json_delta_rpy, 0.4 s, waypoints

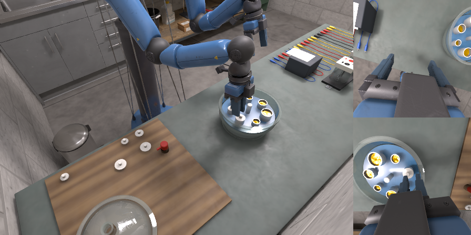R 636 -114 133, 17 0 -99, 0 -100 0, 20. L 509 210 183, 39 0 -92, 0 -100 0, 94. Base. Camera 850 -601 663, -49 44 -75, 71 70 -5

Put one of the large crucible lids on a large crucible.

{"right": {"position": {"x": -82.5, "y": -121.2, "z": -8.7}, "rotation": {"roll": 0.2, "pitch": 0.3, "yaw": -0.5}, "grip": 0.24}, "left": {"position": {"x": -0.5, "y": -0.7, "z": 0.3}}, "base": {"forward": 0.1, "left": 0.1, "turn_left": 0.0}}
